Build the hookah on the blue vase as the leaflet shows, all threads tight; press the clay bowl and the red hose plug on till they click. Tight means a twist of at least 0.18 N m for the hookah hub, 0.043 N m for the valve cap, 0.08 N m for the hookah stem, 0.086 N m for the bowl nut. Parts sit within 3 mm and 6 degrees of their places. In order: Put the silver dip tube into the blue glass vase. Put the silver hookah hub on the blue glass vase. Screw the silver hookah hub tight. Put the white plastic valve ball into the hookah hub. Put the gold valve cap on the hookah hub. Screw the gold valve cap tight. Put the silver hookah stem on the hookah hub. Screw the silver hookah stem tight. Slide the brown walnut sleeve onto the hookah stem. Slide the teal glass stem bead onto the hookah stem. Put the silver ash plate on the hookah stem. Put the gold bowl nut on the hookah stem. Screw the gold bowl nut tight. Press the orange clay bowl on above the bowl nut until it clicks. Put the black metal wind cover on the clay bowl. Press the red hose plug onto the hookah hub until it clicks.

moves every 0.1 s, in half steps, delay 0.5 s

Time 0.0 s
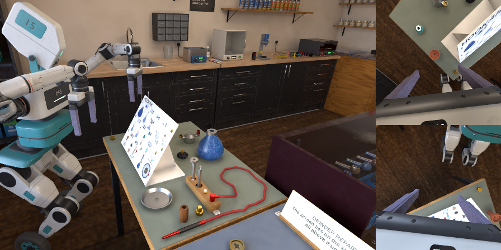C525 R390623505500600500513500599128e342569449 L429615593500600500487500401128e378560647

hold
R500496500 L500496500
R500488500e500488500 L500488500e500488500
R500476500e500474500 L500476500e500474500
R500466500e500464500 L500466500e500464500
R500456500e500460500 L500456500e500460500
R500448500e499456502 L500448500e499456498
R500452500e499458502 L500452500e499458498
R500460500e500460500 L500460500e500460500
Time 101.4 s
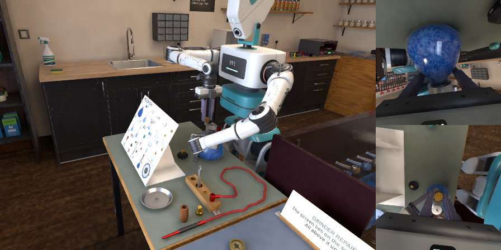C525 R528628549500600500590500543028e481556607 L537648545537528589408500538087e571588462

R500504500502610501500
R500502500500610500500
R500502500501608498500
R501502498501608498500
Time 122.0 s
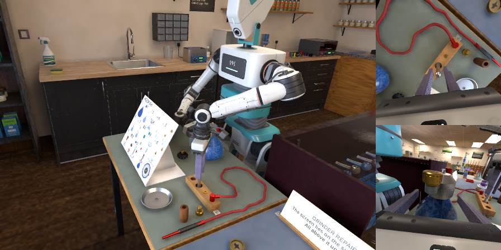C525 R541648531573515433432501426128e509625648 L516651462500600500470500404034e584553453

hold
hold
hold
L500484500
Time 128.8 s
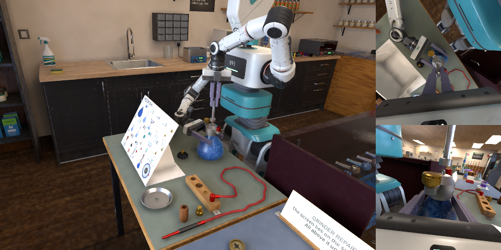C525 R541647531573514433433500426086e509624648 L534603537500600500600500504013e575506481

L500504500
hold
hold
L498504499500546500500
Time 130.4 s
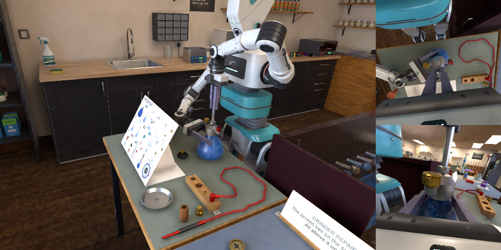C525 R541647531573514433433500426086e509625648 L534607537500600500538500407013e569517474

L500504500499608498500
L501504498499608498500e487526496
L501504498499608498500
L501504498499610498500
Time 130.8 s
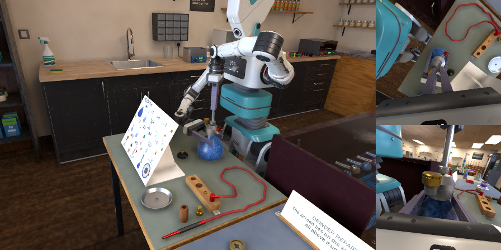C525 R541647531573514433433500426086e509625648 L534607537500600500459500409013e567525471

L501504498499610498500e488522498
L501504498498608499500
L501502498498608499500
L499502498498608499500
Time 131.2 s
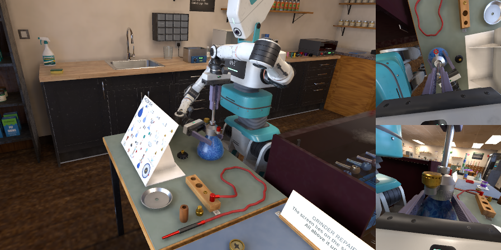C525 R541647531573514433433500426086e509624648 L534607537500600500406500466013e564530469

L499502498498608499500e492518500
L499502498498608499500
L499500498498606499500
L499498498499606502500
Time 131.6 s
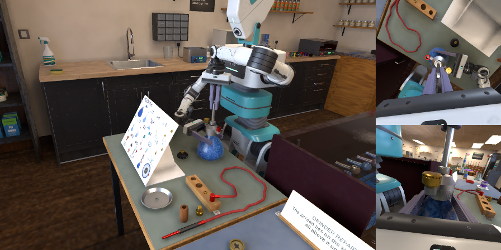C525 R541647531573514433433500426086e509624648 L534607537500600500411500545013e563536467

L499498498499606502500e496516499
L499496498500606500500
L499496498500600500500
L498496499499562502500
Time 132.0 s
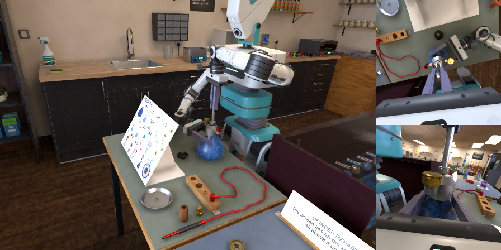C525 R541647531573514433433500426086e509625648 L534607537500600500472500596013e561541467

R499506502
L498496499500502500500
hold
hold
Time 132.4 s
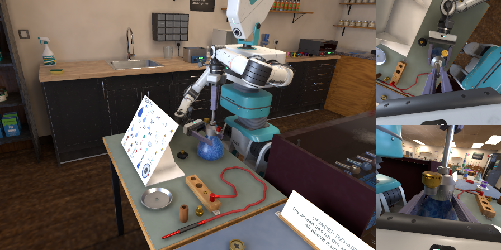C525 R541647531573514433433500426086e509625648 L534607537500600500550500587013e560546466

L499498498499500502510
hold
hold
hold
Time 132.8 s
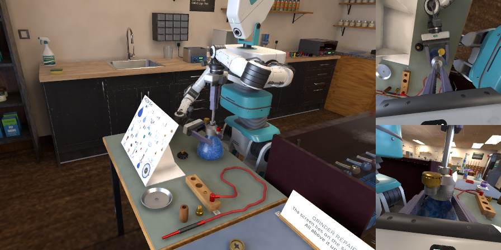C525 R541647531573514433433500426086e509625648 L534607537500600500564500577013e559548466

L502500501500492500500
L501502502500456500500
L499502502500420500500e504480501
L500502500500404500500
L500502500500398500500
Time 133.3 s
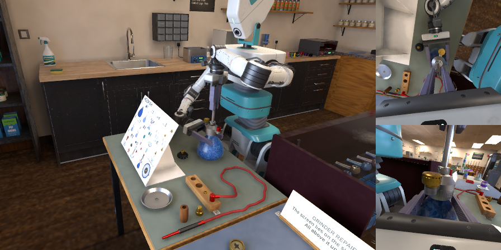C525 R541647531573514433433500426086e509625648 L534607536500600500564500576023e559548466

L500502500500398500500e508476500
L498500499500398500500
L500498500500398500500
L500500500500400500500
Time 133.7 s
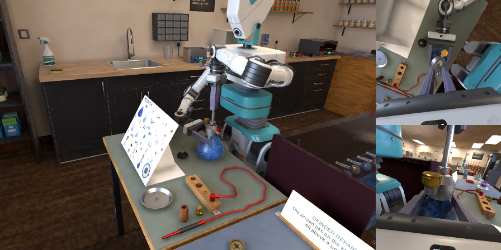C525 R541647531573514433433500426086e509624648 L534607537500600499537501593023e559546466

L500500500500400500500e510474503
L500500500500398500500
L500500500500398500500
L500500500499400502500
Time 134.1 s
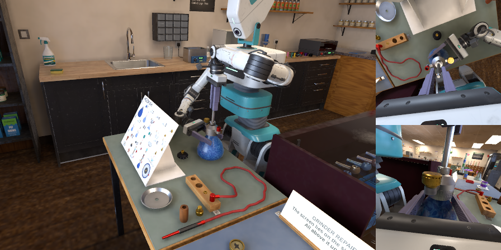C525 R541647531573514433433500426086e509624648 L534607536500600499462501592023e561541467

L500500500499400502500
L500500500500398500500e508474507
L498500499500398500500
L500500500500400500500
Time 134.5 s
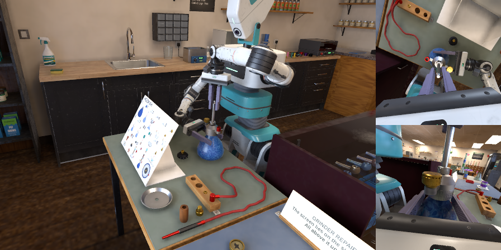C525 R541647531573514433433500426086e509625648 L534607537501600499408501539023e562536468

L500500500500400500500e512472508
L500500500500398500500
L500500500500398500500
L500500500500400500500
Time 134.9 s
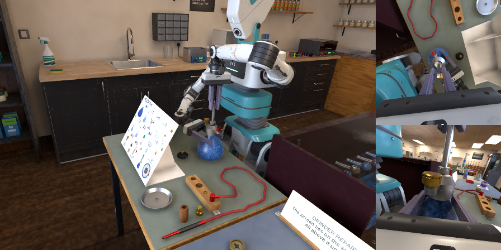C525 R541647531573514433433500426086e509624648 L534607537501600499407500464023e564531469

L498500499498400501500e510468516
L500500500498400501500
L500500500500398500500
L500500500500398500500e514468517
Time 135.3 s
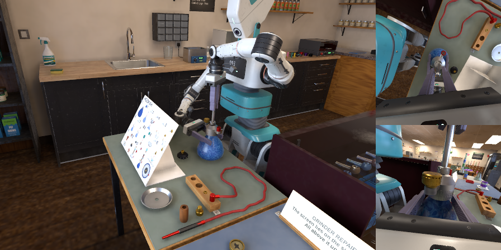C525 R541647531573514433433500426086e509624648 L534607537501600500458500409023e566525470

L500500500500400500500
L500500500500400500500
L498500499500398500500
L498500499500406500477e514464529
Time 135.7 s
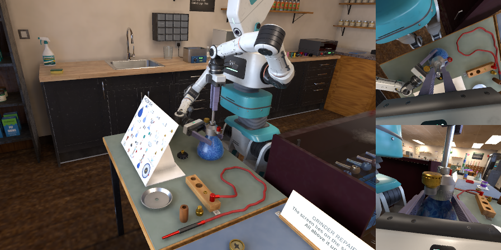C525 R541647531573514433433500426086e509625648 L534607537501600500533499406023e568519473

L500500500500442500500
L500498500500480500500
hold
L498500499500508500500
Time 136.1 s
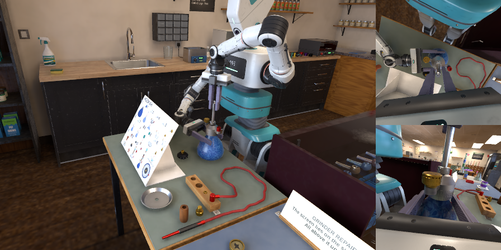C525 R541647531573514433433500426086e509625648 L534607537500600500590500455023e571513477

L498500499500546500500
L498500499500586500500
L498500499500604500500
L500500500500608500500
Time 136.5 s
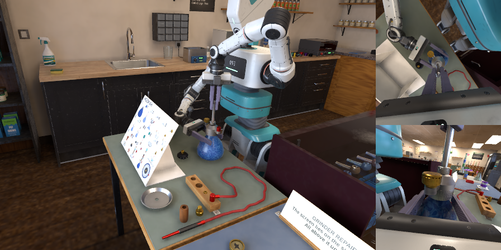C525 R541647531573514433433500426085e509624648 L534607537500600501600500500013e574507481

L500500500500608500500
L500500500500606500500
L500500500500606500500e490528486
L500500500500608500500
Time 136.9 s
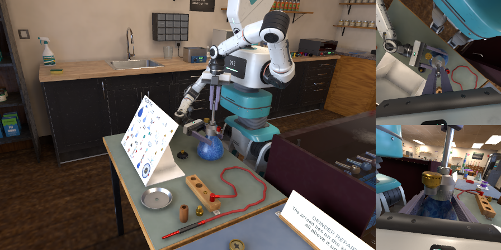C525 R541647531573514433433500426085e509624648 L534607537500600500594500466013e572511478

L500500500501608498500
L500500500501606498500e489526488
L501500498501606498500
L501500498501608498500
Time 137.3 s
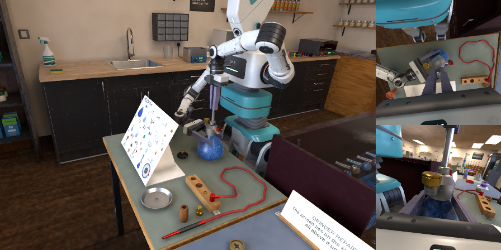C525 R541647531573514433433500426085e509624648 L534607537500600500540500408013e568519473

L501500498501608498500
L501500498501606498500e491522495
L499500498501606498500
L499500498501608498500
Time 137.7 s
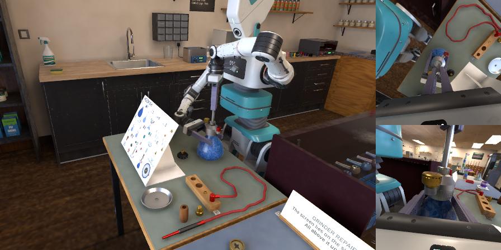C525 R541647531573514433433500426085e509625648 L534607537501600500461500408013e566525471

L499500498501608498500
L499500498498606499500e493518496
L499500498498606499500
L499500498498608499500
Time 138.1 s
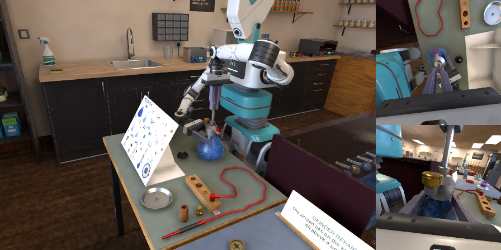C525 R541647531573514433433500426085e509625648 L534607537500600500406500466013e564531469

L499500498499608498500e490522499
L498500499499606498500
L498500499498606499500e492518500
L498500499500608500500
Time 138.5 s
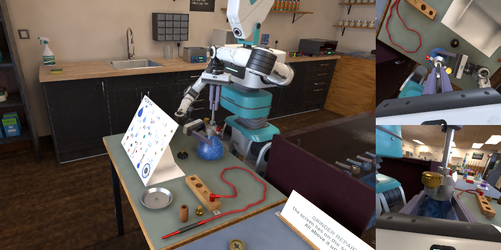C525 R541647531573514433433500426085e509624648 L534607537500600500411500545013e562537467

L498500499500608500500
L498500499498606499500e491518501
L498500499498606499500
L498500499500600500500e496514501
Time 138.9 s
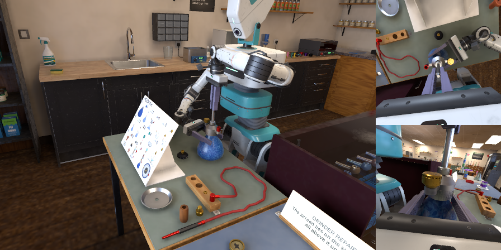C525 R541647531573514433433500426085e509624648 L534607537500600500472500596013e560543466

L498500499500562500500
L498500499498522499500
hold
hold
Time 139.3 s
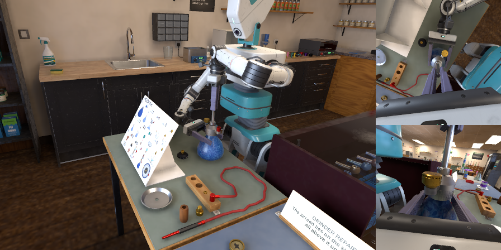C525 R541647531573514433433500426085e509624648 L534607537500600500551500586013e559547466

L498500499500498500510
hold
hold
hold
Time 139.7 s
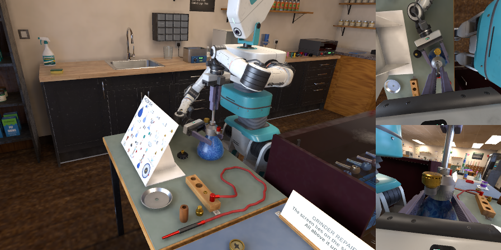C525 R541647531573514433433500426085e509624648 L534607537500600500585500553013e559550466

hold
hold
L502500501498492499500
L500500500498456499500
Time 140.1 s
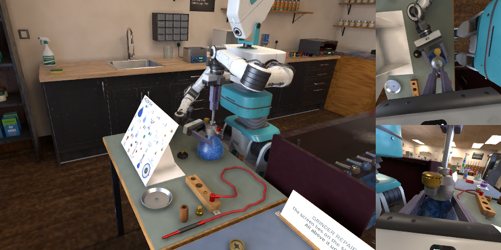C525 R541647531573514433433500426085e509624648 L534607537500600500585500553013e559550466

L500500500500414500500
L500500500500396500500e507480498
L501500498500394500500
L500500500500392500500e508476500
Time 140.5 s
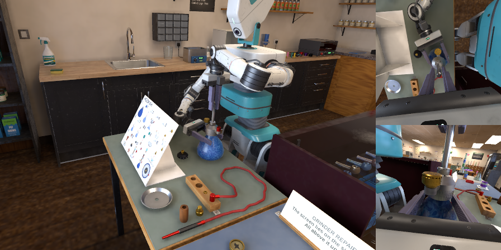C525 R541647531573514433433500426085e509624648 L534607536500600500585500553023e559550466

L500500500500392500500
L500500500500394500500
L500500500500394500500e505478504
L500500500500392500500
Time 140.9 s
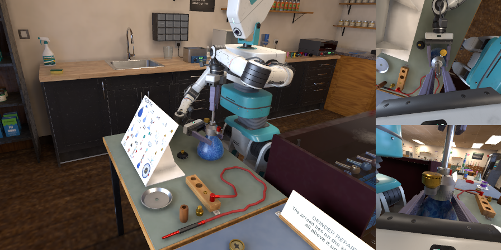C525 R541647531573514433433500426085e509624648 L534607536500600499546501589023e559547466

L500500500500392500500
L500500500500392500500e509474505
L500500500500394500500
L500500500499394502500
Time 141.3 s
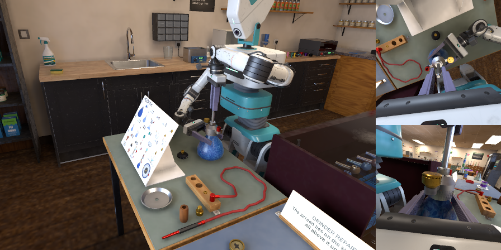C525 R541647531573514433433500426085e509625648 L534607536500600499467501594023e560542467

L500500500499392502500e509474505
L500500500500392500500
L500500500500394500500
L500500500500394500500e510472507
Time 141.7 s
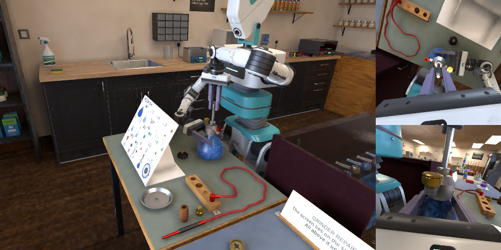C525 R541647531573514433433500426085e509625648 L534607536501600499408501539023e562537467

L500500500500392500500
L500500500500392500500
L498500499500394500500e513470512
L500500500500394500500
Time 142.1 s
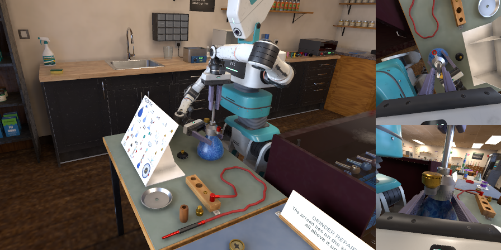C525 R541647531573514433433500426085e509624648 L534607537501600499408500460023e564531469

L500500500498392501500
L500500500498392499500
L500500500500394500500
L498500499499394502500e515464519
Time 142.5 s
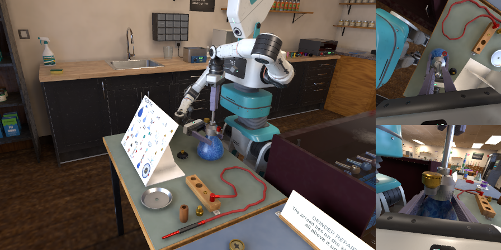C525 R541647531573514433433500426085e509624648 L534607536501600500466500406023e566526470

L500500500499394502500
L499500502500394500500
L498500499500400500477
L498500499500438500500
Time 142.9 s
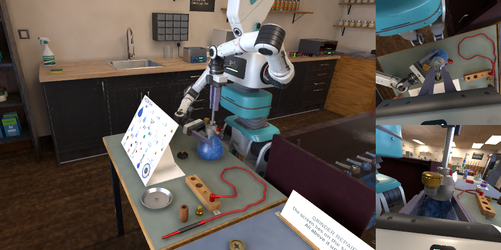C525 R541647531573514433433500426085e509624648 L534607537501600500546499411023e568519473

L500500500500478500500
hold
hold
hold
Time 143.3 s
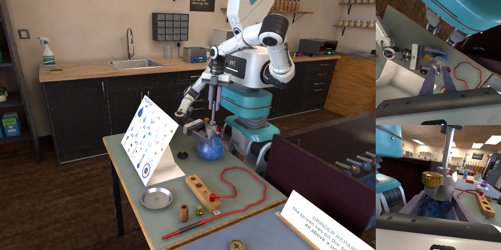C525 R541647531573514433433500426085e509624648 L534608537500600500596500472023e571512478

L498500499500508500500
L500500500500546500500e496512493
L500500500500586500500
L500500500500604500500
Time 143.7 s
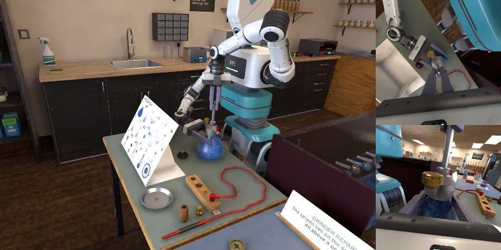C525 R541647531573514433433500426085e509624648 L534608537500600500600500500013e573509480

L500500500501608498500
L500500500501608498500e487530479
L500500500501606498500
L500500500501606498500
